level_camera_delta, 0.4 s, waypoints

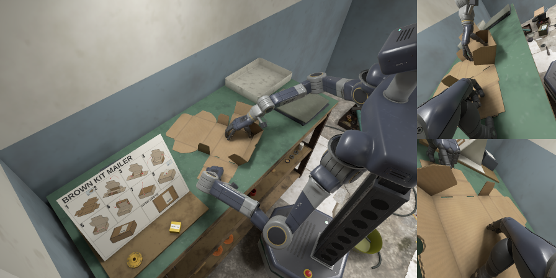R 152 996 919, -2 100 0, -100 -2 -9, 96, tips 15 -13 122, 21 104 125, 3 109 123, -12 108 121, -28 106 101. L 33 1011 643, 2 100 8, -26 8 -96, 29, tips 15 -16 107, 16 -77 107, 6 -43 75, -10 -40 66, -21 -39 60. Base. Camera 1840, -1 74 67, 100 1 0

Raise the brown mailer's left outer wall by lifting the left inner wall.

R502510500500500498500t501500500i500503498m501499501r500500500l500500500 L503485507501500499499t501499500i500500500m500500500r500500500l500500499 B500500500
